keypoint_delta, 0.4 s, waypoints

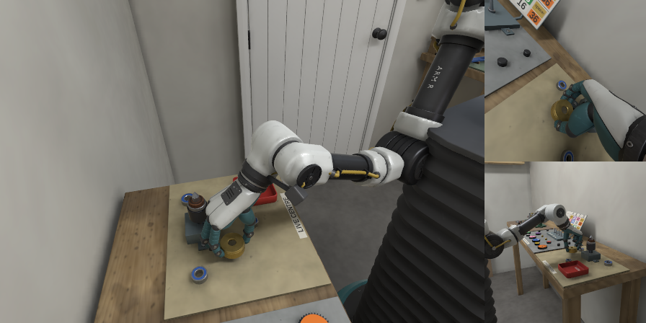R -44 455 355, 0 100 0, -92 0 -39, 42, tips 15 18 124, 24 75 125, 6 75 125, -10 43 56, -22 42 51. Base. Camera 492, -3 58 81, 100 5 0

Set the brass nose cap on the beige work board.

R501519498487501495514501506t503536489i498481496m500481494r500500500l501499501 B500500500
